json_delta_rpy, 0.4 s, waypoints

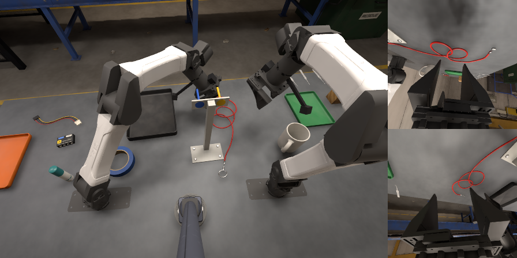R 321 -291 155, 27 19 -94, -60 80 -2, 75. L 398 -99 69, -16 -61 -77, 97 -23 -2, 50. Camera -90 -4 632, 55 -3 -84, -6 -100 0

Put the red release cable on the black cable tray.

{"right": {"position": {"x": -9.9, "y": -18.3, "z": 12.2}, "rotation": {"roll": 0.0, "pitch": -0.3, "yaw": -4.6}}, "left": {"position": {"x": -1.2, "y": -2.5, "z": -6.2}, "rotation": {"roll": 0.3, "pitch": 0.5, "yaw": 0.0}}}
